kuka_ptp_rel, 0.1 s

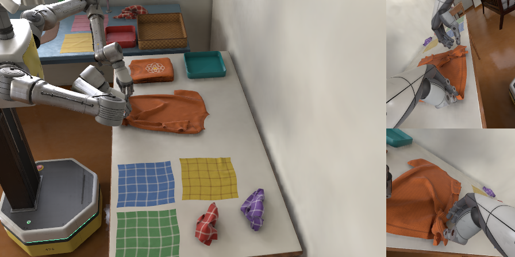R joints 76 35 -98 138 39 -106 140, 468 -43 68, 0 1 -100, 95 -33 0, 25, tips 16 33 134, 25 75 135, 7 72 135, -11 71 131. L joints 65 69 -100 132 34 -30 41, 483 145 22, 0 0 -100, -46 89 0, 0, tips 18 -45 134, 27 -54 136, 5 -53 135, -11 -51 131. Torso joints 675. Base. Camera 590 -1510 1288, 11 73 -68, 99 -14 2

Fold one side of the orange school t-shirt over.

R: PTP_REL {A1 0.21, A2 0.20, A3 0.14, A4 0.19, A5 0.28, A6 0.02, A7 -0.02}
R: GRIP(33.6)
L: PTP_REL {A1 0.08, A2 0.03, A3 -0.02, A4 0.03, A5 0.08, A6 0.01, A7 -0.02}
